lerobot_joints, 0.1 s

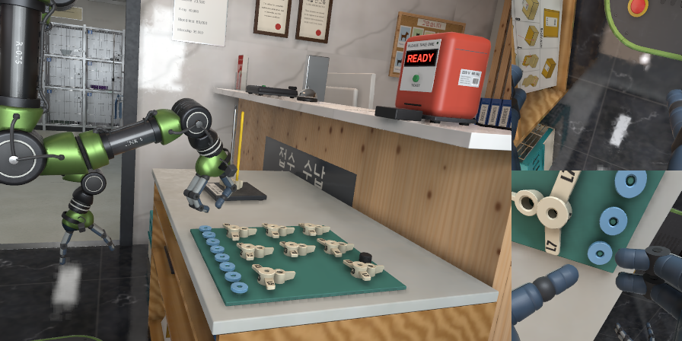R joints -6 -12 122 11 -71 163, 443 -163 811, 1 0 -100, -92 -39 -1, 30, tips 0 -24 129, 12 23 130, -12 23 130. L joints 4 -33 92 0 -85 0, 165 226 548, 24 2 -97, -97 -7 -24, 126, tips 0 75 145, 12 -74 147, -12 -74 147. Torso joints 583. Base. Camera 172 -1076 1118, 38 90 -21, 93 -36 9
{"right_j1.pos": -5.9, "right_j2.pos": -11.6, "right_j3.pos": 121.8, "right_j4.pos": 11.3, "right_j5.pos": -71.0, "right_j6.pos": 163.2, "right_grip.pos": 24, "right_thumb_x.pos": 0.0, "right_thumb_y.pos": -23.8, "right_thumb_z.pos": 129.5, "right_index_x.pos": 11.5, "right_index_y.pos": 23.0, "right_index_z.pos": 130.1, "right_middle_x.pos": -11.5, "right_middle_y.pos": 22.8, "right_middle_z.pos": 130.3, "left_j1.pos": 3.9, "left_j2.pos": -33.4, "left_j3.pos": 92.2, "left_j4.pos": 0.2, "left_j5.pos": -84.7, "left_j6.pos": 0.3, "left_grip.pos": 100, "left_thumb_x.pos": 0.0, "left_thumb_y.pos": 75.2, "left_thumb_z.pos": 145.4, "left_index_x.pos": 11.5, "left_index_y.pos": -74.1, "left_index_z.pos": 146.5, "left_middle_x.pos": -11.5, "left_middle_y.pos": -74.1, "left_middle_z.pos": 146.5, "t1.pos": 583.3, "forward.pos": 0.0, "left.pos": 0.0, "turn_left.pos": 0.0}

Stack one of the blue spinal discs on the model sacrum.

{"right_j1.pos": -1.1, "right_j2.pos": -13.1, "right_j3.pos": 121.9, "right_j4.pos": 13.9, "right_j5.pos": -70.8, "right_j6.pos": 159.3, "right_grip.pos": 24, "right_thumb_x.pos": 0.0, "right_thumb_y.pos": -23.6, "right_thumb_z.pos": 129.3, "right_index_x.pos": 11.5, "right_index_y.pos": 23.3, "right_index_z.pos": 130.2, "right_middle_x.pos": -11.5, "right_middle_y.pos": 23.1, "right_middle_z.pos": 130.4, "left_j1.pos": 3.9, "left_j2.pos": -33.3, "left_j3.pos": 92.2, "left_j4.pos": 0.2, "left_j5.pos": -84.7, "left_j6.pos": 0.3, "left_grip.pos": 100, "left_thumb_x.pos": 0.0, "left_thumb_y.pos": 75.2, "left_thumb_z.pos": 145.4, "left_index_x.pos": 11.5, "left_index_y.pos": -74.1, "left_index_z.pos": 146.5, "left_middle_x.pos": -11.5, "left_middle_y.pos": -74.1, "left_middle_z.pos": 146.5, "t1.pos": 583.3, "forward.pos": 0.0, "left.pos": 0.0, "turn_left.pos": 0.0}
